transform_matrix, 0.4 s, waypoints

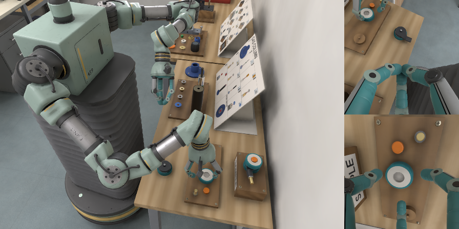R 581 -157 65, 18 2 -98, -92 34 -17, 72, tips 0 -44 147, 38 22 147, -38 22 147. L 363 8 194, 19 -61 -77, -52 -73 45, 0, tips 0 8 147, 7 -4 147, -6 -3 147. Base. Camera 606 -632 836, -21 66 -72, 95 31 1
right matrix: -0.335 -0.924 0.183 0.581 -0.939 0.343 0.015 -0.157 -0.077 -0.167 -0.983 0.065; gripper: 0.072; thumb: 0.000 -0.044 0.147; index: 0.038 0.022 0.147; middle: -0.038 0.022 0.147
left matrix: 0.832 -0.519 0.194 0.363 -0.310 -0.727 -0.613 0.008 0.459 0.450 -0.766 0.194; gripper: 0.000; thumb: 0.000 0.008 0.147; index: 0.007 -0.004 0.147; middle: -0.006 -0.003 0.147
base: 0.000 0.000 0.000

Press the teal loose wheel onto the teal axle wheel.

right matrix: -0.342 -0.940 0.003 0.594 -0.940 0.342 0.001 -0.155 -0.002 -0.002 -1.000 0.035
left matrix: 0.832 -0.519 0.194 0.363 -0.310 -0.726 -0.613 0.008 0.459 0.450 -0.766 0.194; thumb: 0.000 0.003 0.145; index: 0.002 -0.001 0.144; middle: 0.000 0.000 0.144
